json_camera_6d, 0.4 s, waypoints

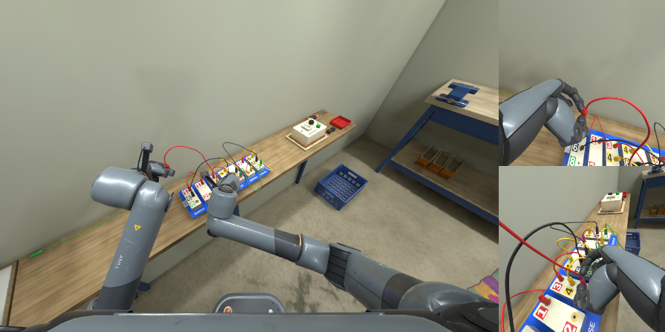R -119 70 678, -57 15 80, 70 -41 58, 7, tips 18 30 108, 25 62 109, 6 44 75, -13 40 67. L -265 13 546, 41 4 91, 89 21 -41, 0, tips 17 -35 108, 25 -56 110, 6 -45 63, -14 -43 57. Base. Head 0 48. Camera 623, 0 -67 -74
{"right": {"position": [-0.119, 0.070, 0.678], "rotation": [-0.417, -0.900, -0.128, 0.705, -0.409, 0.580], "gripper": 0.007, "thumb": [0.018, 0.030, 0.108], "index": [0.025, 0.062, 0.109], "middle": [0.006, 0.044, 0.075], "ring": [-0.013, 0.040, 0.067]}, "left": {"position": [-0.265, 0.013, 0.546], "rotation": [0.210, -0.977, -0.050, 0.889, 0.211, -0.406], "gripper": 0.000, "thumb": [0.017, -0.035, 0.108], "index": [0.025, -0.056, 0.110], "middle": [0.006, -0.045, 0.063], "ring": [-0.014, -0.043, 0.057]}, "base": [0.000, 0.000, 0.000], "head": [-0.001, 0.836]}

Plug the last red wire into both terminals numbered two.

{"right": {"position": [-0.119, 0.070, 0.678], "rotation": [-0.417, -0.900, -0.129, 0.704, -0.409, 0.580], "gripper": 0.000, "thumb": [0.017, 0.035, 0.108], "index": [0.025, 0.056, 0.109], "middle": [0.006, 0.044, 0.074], "ring": [-0.013, 0.041, 0.066]}, "left": {"position": [-0.265, 0.013, 0.546], "rotation": [0.210, -0.977, -0.049, 0.889, 0.212, -0.406], "gripper": 0.000, "thumb": [0.021, -0.048, 0.101], "index": [0.024, -0.044, 0.102], "middle": [0.006, -0.045, 0.063], "ring": [-0.013, -0.042, 0.056]}, "base": [0.000, 0.000, 0.000], "head": [-0.002, 0.836]}
